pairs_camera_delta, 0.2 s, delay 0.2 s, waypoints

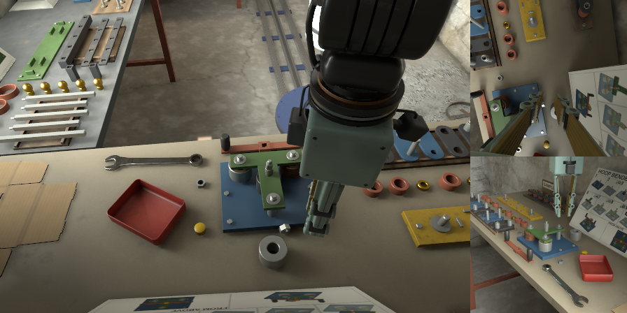R 133 94 509, 5 65 76, -25 74 -62, 32. Camera 562, -5 -65 -76

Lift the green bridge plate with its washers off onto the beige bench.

position x=-10 y=-15 z=+13 rotation rx=+0.5 ry=+6.5 rz=+7.7 grip=+23
